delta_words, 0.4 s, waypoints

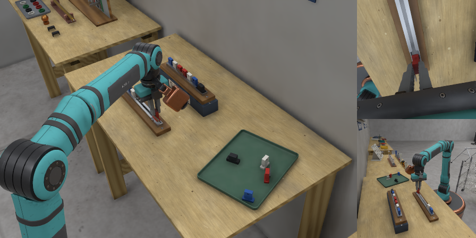R -155 868 1084, 0 100 0, 85 0 53, 11. Base. Camera 1827, -5 64 76, 100 8 0

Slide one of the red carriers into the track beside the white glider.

R down 16 close 11 B500501500
